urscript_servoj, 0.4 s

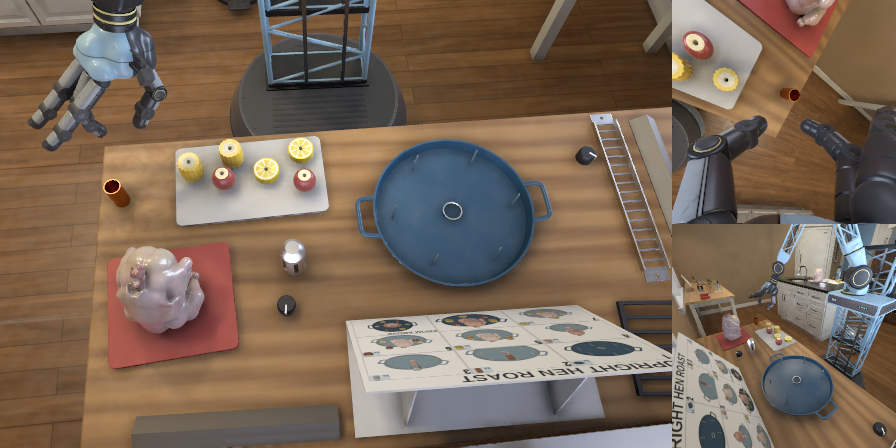R joints 42 25 5 126 -4 4 24, 566 -376 164, 36 -23 -90, 45 -80 39, 45, tips 0 -35 176, 30 120 161, 0 33 178, -30 120 161. Torso joints 564. Camera 1119 -74 949, -40 6 -92, 8 100 3
servoj([0.7262, 0.4419, 0.0859, 2.1963, -0.0643, 0.0655, 0.4254])
rq_move(180)
set_thumb([0.000, -0.035, 0.176])
set_index([0.030, 0.120, 0.161])
set_middle([0.000, 0.033, 0.178])
set_ring([-0.030, 0.120, 0.161])
set_torso([0.564])

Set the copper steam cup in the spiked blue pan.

servoj([0.8560, 0.5116, 0.2218, 2.2520, 0.1242, -0.2369, 0.7377])
set_thumb([0.000, -0.036, 0.175])
set_index([0.030, 0.125, 0.157])
set_ring([-0.030, 0.125, 0.157])
